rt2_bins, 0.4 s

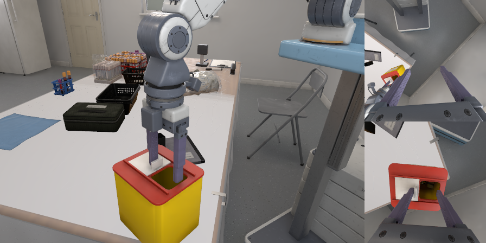R 836 -113 172, 0 0 -100, -27 96 0, 60. L 637 168 464, 0 0 -100, 0 100 0, 80. Camera 1004 221 457, -47 -77 -44, -86 51 3

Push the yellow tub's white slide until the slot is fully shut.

0 123 147 128 121 126 128 63 128 128 128 128 128 128 0
